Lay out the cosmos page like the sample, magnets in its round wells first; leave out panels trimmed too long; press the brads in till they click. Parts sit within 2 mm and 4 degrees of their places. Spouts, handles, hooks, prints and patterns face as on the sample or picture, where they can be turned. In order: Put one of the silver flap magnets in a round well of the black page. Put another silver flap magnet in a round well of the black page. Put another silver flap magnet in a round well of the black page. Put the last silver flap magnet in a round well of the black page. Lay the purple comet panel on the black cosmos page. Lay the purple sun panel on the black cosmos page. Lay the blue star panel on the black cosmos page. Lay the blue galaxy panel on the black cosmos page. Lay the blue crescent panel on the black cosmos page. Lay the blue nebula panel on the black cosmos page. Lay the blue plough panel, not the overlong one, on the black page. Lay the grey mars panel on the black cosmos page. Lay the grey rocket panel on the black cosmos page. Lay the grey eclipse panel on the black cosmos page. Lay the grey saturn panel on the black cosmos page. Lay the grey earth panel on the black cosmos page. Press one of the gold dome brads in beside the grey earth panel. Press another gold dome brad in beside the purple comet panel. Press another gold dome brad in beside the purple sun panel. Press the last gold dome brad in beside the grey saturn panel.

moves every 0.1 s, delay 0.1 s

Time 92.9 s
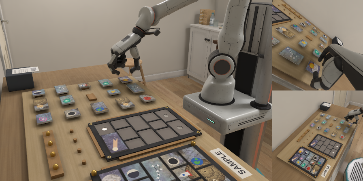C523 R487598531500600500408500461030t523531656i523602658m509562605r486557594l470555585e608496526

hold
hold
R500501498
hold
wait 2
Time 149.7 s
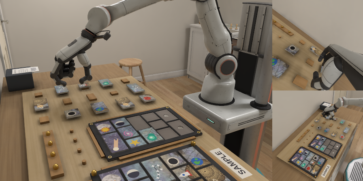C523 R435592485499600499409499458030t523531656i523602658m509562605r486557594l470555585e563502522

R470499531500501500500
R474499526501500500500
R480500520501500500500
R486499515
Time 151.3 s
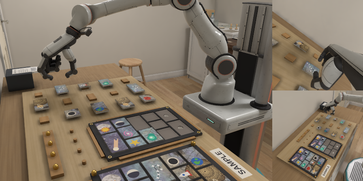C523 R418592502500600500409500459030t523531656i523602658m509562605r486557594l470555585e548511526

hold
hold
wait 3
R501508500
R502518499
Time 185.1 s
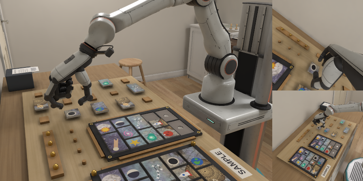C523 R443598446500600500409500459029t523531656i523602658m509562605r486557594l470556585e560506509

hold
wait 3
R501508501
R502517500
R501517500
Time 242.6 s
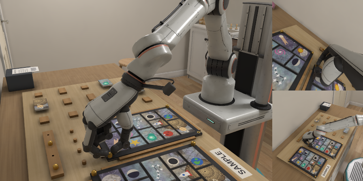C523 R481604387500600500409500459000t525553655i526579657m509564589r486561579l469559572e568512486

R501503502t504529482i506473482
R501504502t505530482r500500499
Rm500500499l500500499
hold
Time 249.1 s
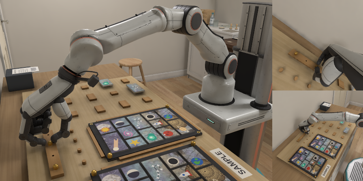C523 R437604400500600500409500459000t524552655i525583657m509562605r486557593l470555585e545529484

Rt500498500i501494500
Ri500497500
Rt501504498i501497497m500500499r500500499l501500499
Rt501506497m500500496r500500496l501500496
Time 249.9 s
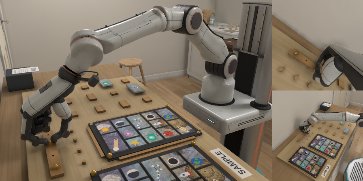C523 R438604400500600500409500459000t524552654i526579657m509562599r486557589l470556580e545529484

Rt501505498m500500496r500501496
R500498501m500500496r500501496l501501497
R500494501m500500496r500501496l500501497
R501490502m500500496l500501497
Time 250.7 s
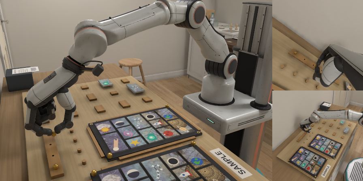C523 R441597405500600500409500459000t524552655i526579657m509563590r486559580l469559573e548524487

R528497538r500502499
R528499538t500506497i501494497
R525500534t500507497i501493497
R523501531t501508496i502492496
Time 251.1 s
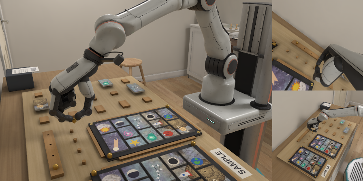C523 R453596421499600499409499459000t524552655i526579657m509564589r486561580l469559572e560509499

R519504525t502509496i502491495
R515506520t501508496i501492495
R509507513t501509496i501491495
R505507508t501508496i502492496
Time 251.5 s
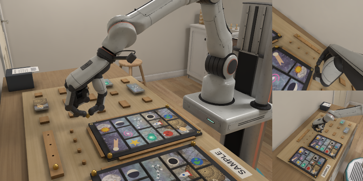C523 R460598430500600500409499459000t524552655i526579657m509564589r486561580l469559572e568503507

R502505504t501505498i501495498l500500499
R501502502
hold
Ri501495497l501500500
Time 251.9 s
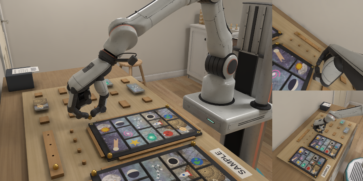C523 R461600432500600500409500459000t524552655i526579657m509564589r486561579l468559572e568503507

hold
hold
hold
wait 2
R502503497
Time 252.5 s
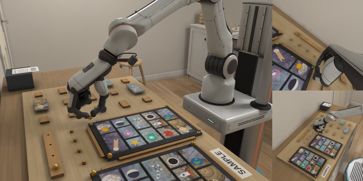C523 R461600432500600500409500459000t524552655i526578657m509564589r486561579l469559572e568503507

R504507493
R504507495
R502504498
R501502500
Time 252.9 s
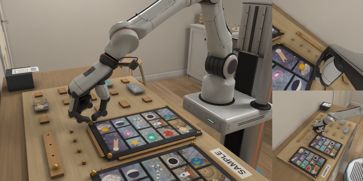C523 R462603430500600500409500459000t524552655i526578657m509564589r486561579l469559572e568504506

R501502501
hold
R500500501
Rt500506497
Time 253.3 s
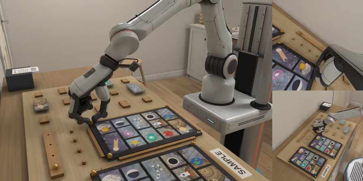C523 R462604430500600500409500459000t524552655i526578657m509564589r486561579l469559572e567504506

hold
Rt501507496i501494497m500500501l501500501
R501500501t501511495i501490495m500499502r500500501l501500502
R501501501t502514493i503487493m500499501
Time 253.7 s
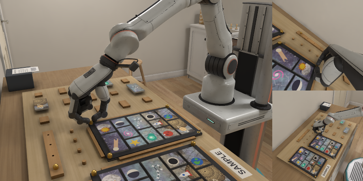C523 R462604429500600500409500459000t524552655i526579657m509564590r486561579l469559572e567504506

R501502501l501500500
Rt502514493m500501499r499500499l500500499
R501503501t502517491i501484490
R501504501t503520489i501481488
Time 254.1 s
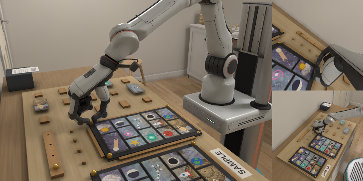C523 R462604430500600500409500459000t524552655i528579657m509564590r486561580l469559572e567504506

R501504502t504523487i504479486
R501505502t504526485i505476484
Rt504528483i505474482
Rt505530482i506473481
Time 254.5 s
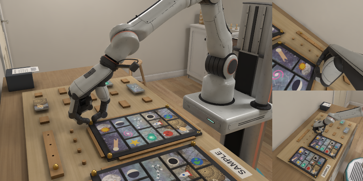C523 R462604430500600500409500459000t524552655i526579657m509564589r485561580l468559572e567504506

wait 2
R501507502
R501509502
R502511503
R502512503
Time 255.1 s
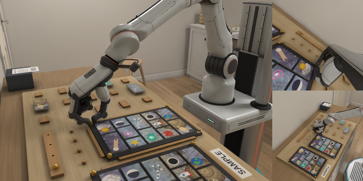C523 R462605430500600500409499459000t524552654i526579657m509564589r485561580l468559572e567504506

R501514503
R502515504
hold
hold
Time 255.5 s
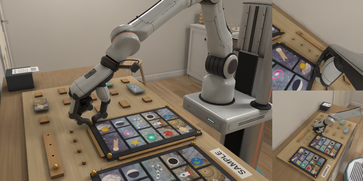C523 R462605430499600499409499459000t524552654i526579657m509564589r485561580l468559572e568504506

R501511503
R501506502
R501502501
R500498501t503523488i504478486
R500497501t501508496i501492496
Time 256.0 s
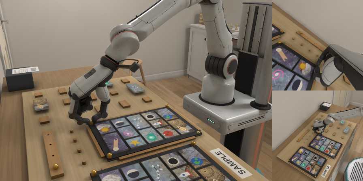C523 R462605430500600500409500459000t524552655i526579657m509564589r485561580l468559572e567504506

Rt500499500i500500499
Rt500498499i500501499
Rt500497500i500503500
Rt500497500i499504501m500500501r500500501l500500501
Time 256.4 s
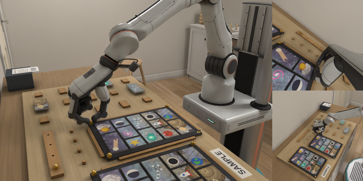C523 R462604430500600500409500459000t524551655i526579657m509564589r485561580l468559572e567504506

Ri499505500m500499507r500498506l500499502
Rm500497510r500498505l501497507
Rm500498511r500498509l501498504
Rl501498507
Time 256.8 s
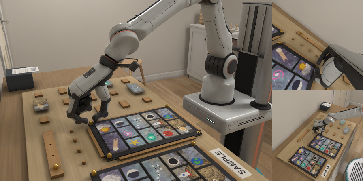C523 R462604430500600500409500459004t524549655i525584657m509562596r485559584l468557576e567504506

Rr500499507l501499506
Rm499500503r500500503
Rr500500502l501500502
Rl501500501
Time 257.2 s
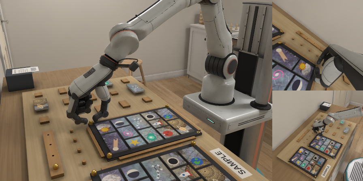C523 R462604430500600500409500459004t524548655i525585657m509561604r486558593l469555584e567504506

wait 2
R501494501m500501501
R501489499
R498483491
R496481482
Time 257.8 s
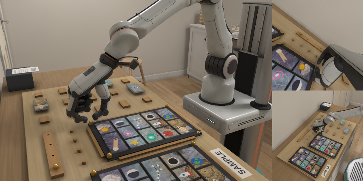C523 R462602429500600500409500459004t524548655i525585657m509562605r486558593l470555584e568503506

R492484468
R490490458
R489496453
R489498453
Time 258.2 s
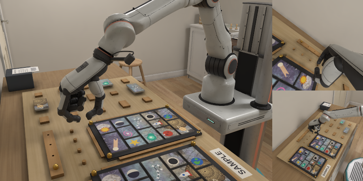C523 R459596416501600501409501459004t524548655i525585657m509562605r486558593l470555584e563508499

R489499452
R489499453
R489499457
R490499461
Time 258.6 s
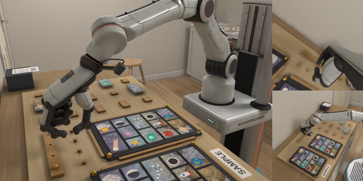C523 R453595395501600501409501459004t524548655i525585657m509562605r486558593l470555584e554520485

R492499468
R494500475
R495501484
R497502489
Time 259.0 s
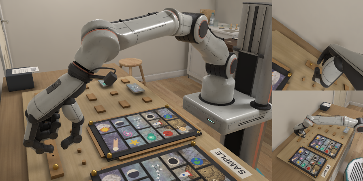C523 R450596380501600501409501459004t524548655i525585657m509562605r486558593l470555584e548536474

R499501495
R500501499
hold
hold
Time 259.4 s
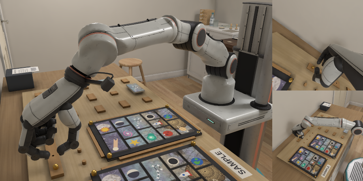C523 R449597377500600501409501459004t524548655i525585657m509562605r486558593l470555584e546541471

hold
hold
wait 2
R501508499
R500516497
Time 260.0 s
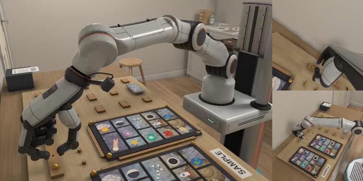C523 R449597377500600500409500459004t524548655i525585657m509562605r486558593l470555584e546540471

R500516497
R500509499
R501503501
hold
